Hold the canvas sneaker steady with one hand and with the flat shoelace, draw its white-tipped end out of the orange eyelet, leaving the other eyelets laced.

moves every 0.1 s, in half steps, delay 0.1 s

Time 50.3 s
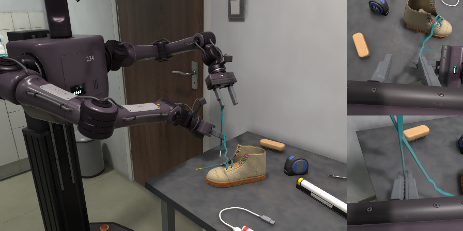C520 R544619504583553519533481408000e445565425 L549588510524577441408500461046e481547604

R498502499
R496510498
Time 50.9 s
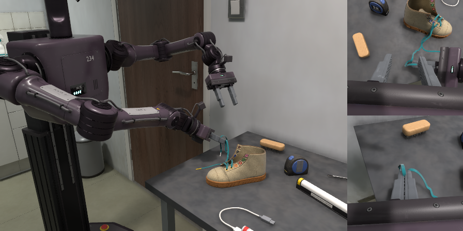C520 R543624503582554518533481407000e445567425 L549588510524577441408500462046e481547604

R476526485503508528500
R474524484502508529500
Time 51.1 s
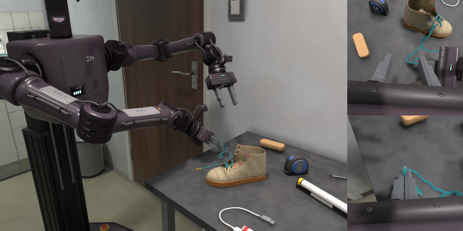C520 R541627501577562517532486406000e444568425 L549588510524577441408500462046e481547604

R480518486503506523500
R484510491502504514500
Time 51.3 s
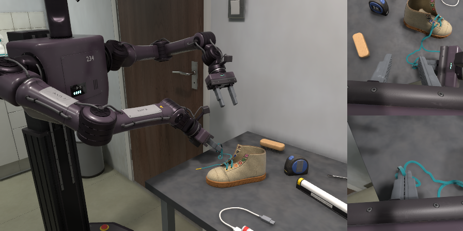C520 R538630499570570515530490405000e444570426 L549588510524577441408500461046e481547604

R491504496501502507500
hold
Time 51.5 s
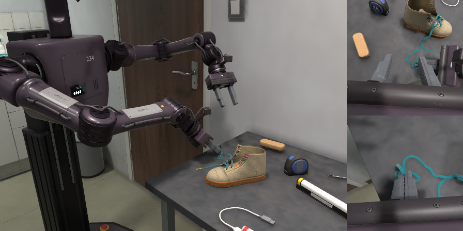C520 R537631499567572515530492405000e443571426 L549588510524577441408500461046e481547604

hold
hold
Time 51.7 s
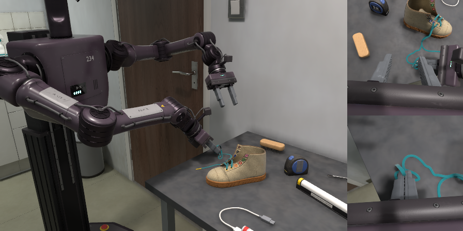C520 R537631499567573515530493405000e443571426 L549588510524577441408500461046e481547604

hold
hold
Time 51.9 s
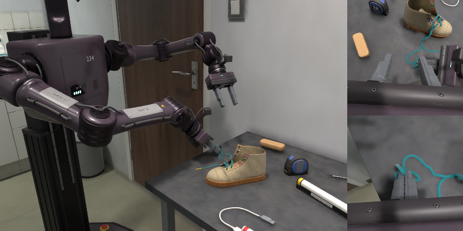C520 R537631499567573515530492405000e443571426 L549588510524577441408500461046e481547604

hold
hold
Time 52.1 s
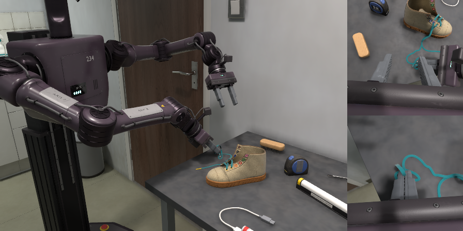C520 R537631499567573515530492405000e443571426 L549588510524577441408500461046e481547604

hold
hold
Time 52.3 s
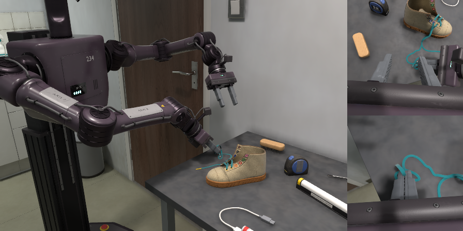C520 R537631499567573515530492405000e443571426 L549588510524577441408500461046e481547604

hold
hold
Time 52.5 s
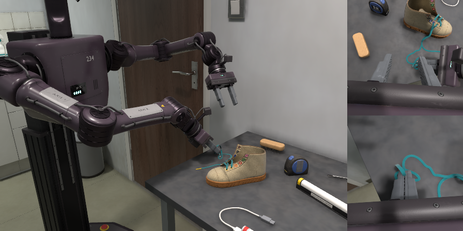C520 R537631499567573515530492405000e443571426 L549588510524577441408500462046e481547604

hold
hold
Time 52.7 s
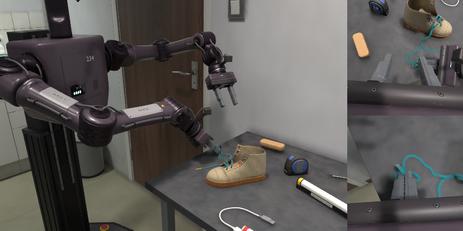C520 R537631499567573515530492405000e443571426 L549588510524577441408500462046e481547604

hold
hold
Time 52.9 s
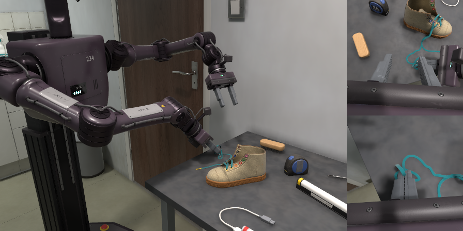C520 R537631499567573515530492405000e443571426 L549588510524577441408500462046e481547604

hold
hold
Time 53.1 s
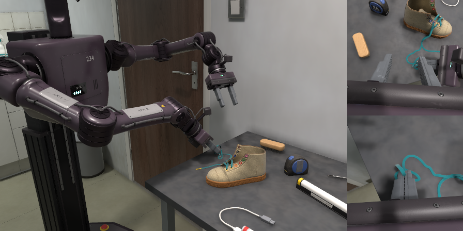C520 R537631499567573515530492405000e443571426 L549588510524577441408500462046e481547604

hold
R496498498500500500540
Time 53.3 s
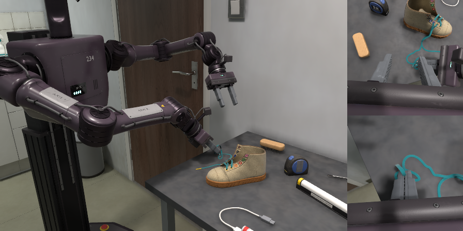C520 R537631499567573515530492405000e443571426 L549588510524577441408500462046e481547604

R496498498500500500540
R498498499500500500540
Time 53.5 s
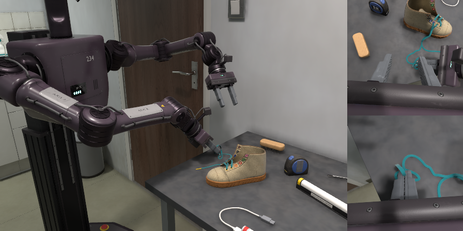C520 R537631499567573515530492405000e443571426 L549588510524577441408500462046e481547604

R498498499500500500540
R497498501500500500540
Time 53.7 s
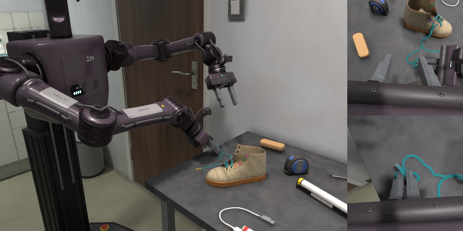C520 R537631499567573515530492405011e443571426 L549588510524577441408500462046e481547604

R497498501500500500531
hold
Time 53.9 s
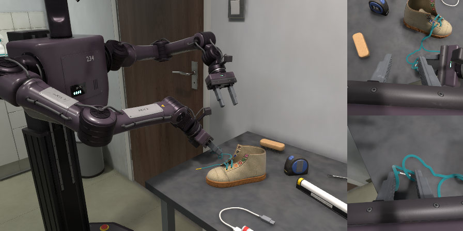C520 R537631499567573515530492405040e444571427 L549588510524577441408500462046e481547604

R496498498
R495494498
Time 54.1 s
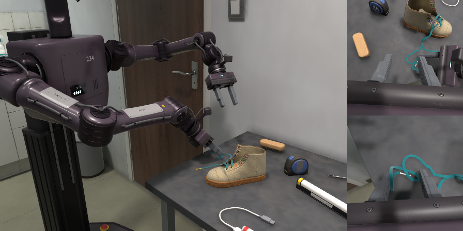C520 R537631499567573515530492405049e444571427 L549588510524577441408500461046e481547604

R490488498
R482480496
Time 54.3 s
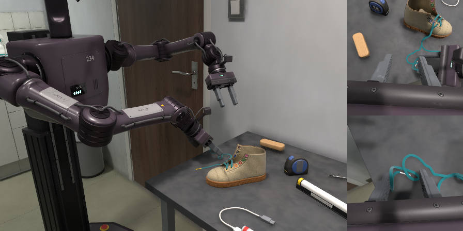C520 R537631499567573515530492405049e443571426 L549588510524577441408500461046e481547604

R471470491
R461456489500500500507
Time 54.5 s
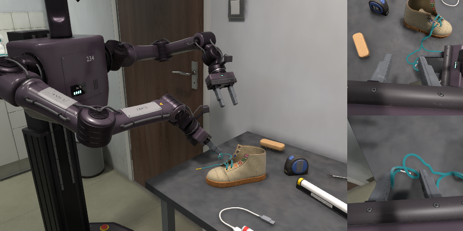C520 R535628498567573515530492405049e443571425 L549588510524577441408500462046e481547604

R452442489
R446434489500500500514
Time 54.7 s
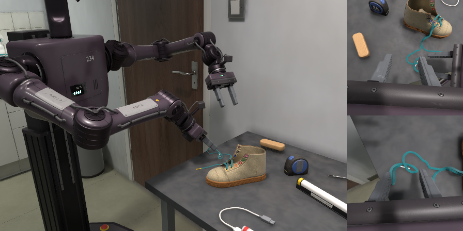C520 R530623497567573515530493405049e442570421 L549588510524577441408500462046e481547604

R444432488
R452440489500500500505
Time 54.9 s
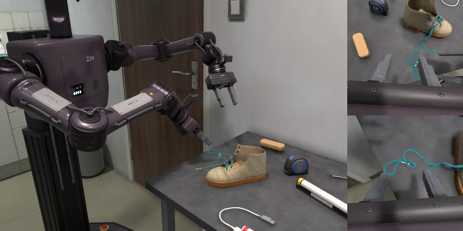C520 R524616496567573515530493405063e441570418 L549588510524577441408500462046e481547604

R467458491
R480476495
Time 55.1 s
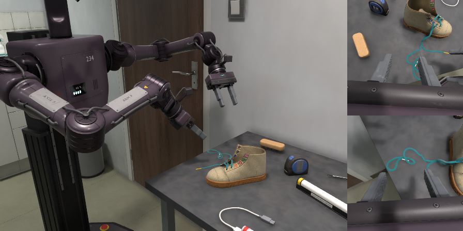C520 R519610495567573516530493405065e440569416 L549588510524577441408500462046e481547604

R492488499
hold
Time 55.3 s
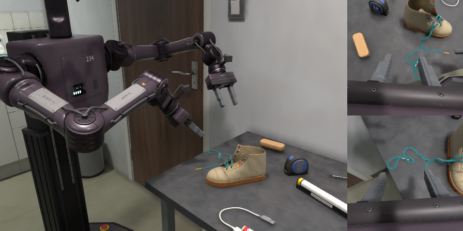C520 R518608494567573516530493405065e439569415 L549588510524577441408500462046e481547604

hold
hold
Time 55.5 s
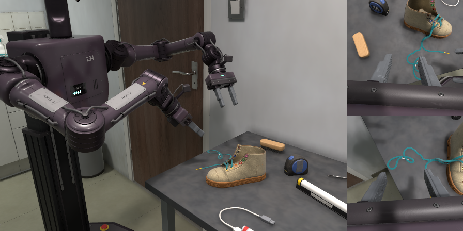C520 R518608494567573515530493405065e440569415 L549588510524577441408500461046e481547604

hold
hold
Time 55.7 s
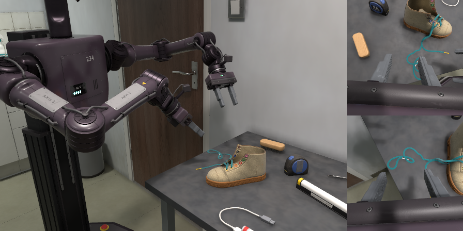C520 R518608494567573515530493405065e440569415 L549588510524577441408500462046e481547604

hold
hold
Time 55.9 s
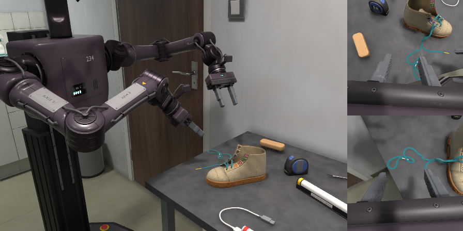C520 R518608494567573515530493405065e440569415 L549588510524577441408500462046e481547604

hold
hold
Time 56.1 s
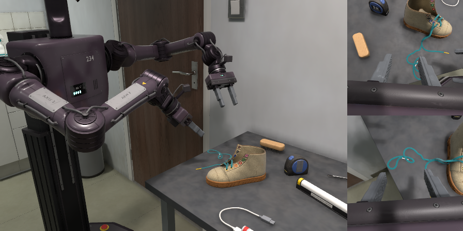C520 R518608494567573515530493405065e440569415 L549588510524577441408500462046e481547604

hold
hold
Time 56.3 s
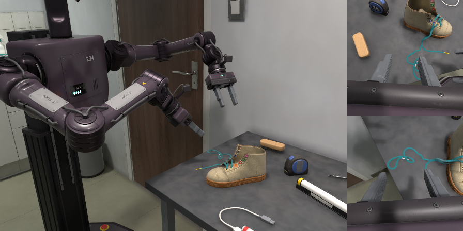C520 R518608494567573515530493405065e440569415 L549588510524577441408500461046e481547604

hold
hold
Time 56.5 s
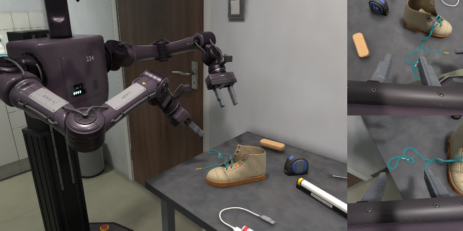C520 R518608494567573515530493405065e440569415 L549588510524577441408500461046e481547604

hold
hold
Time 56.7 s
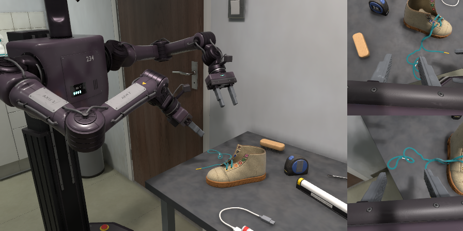C520 R518608494567573515530493405065e440569415 L549588510524577441408500461046e481547604

hold
hold
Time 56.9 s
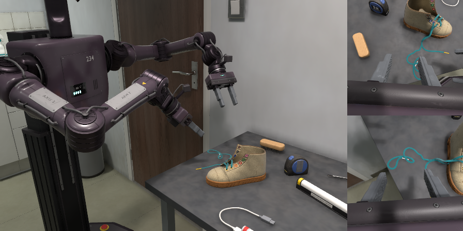C520 R518608494567573515530493405065e440569415 L549588510524577441408500461046e481547604

hold
hold
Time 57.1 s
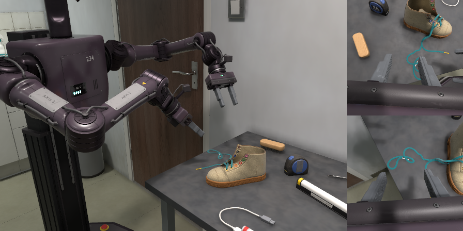C520 R518608494567573515530493405065e440569415 L549588510524577441408500461046e481547604

hold
hold
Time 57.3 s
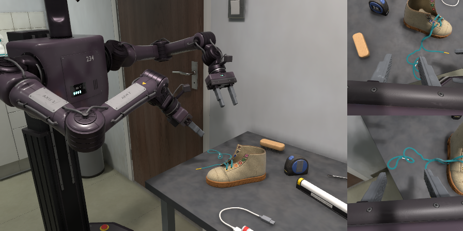C520 R518608494567573515530493405065e440569415 L549588510524577441408500461046e481547604

done
